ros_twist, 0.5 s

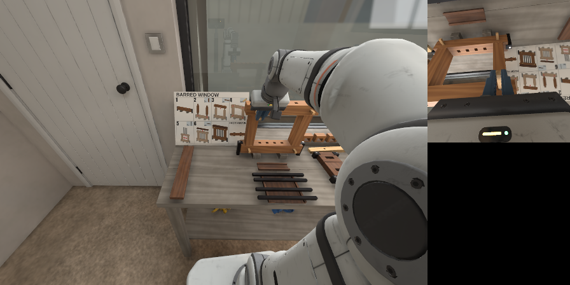R 497 -85 1039, 49 -6 -87, 12 99 0, 9. Base. Camera 9 142 1312, 78 -8 -62, -10 -100 0

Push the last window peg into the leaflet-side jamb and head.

twist: {linear: {x: 0.024, y: -0.002, z: 0.000}, angular: {x: 0.00, y: 0.00, z: 0.00}}
gripper: {position: 0.000}
cmd_vel: {linear: {x: 0.000, y: 0.000}, angular: {z: 0.000}}
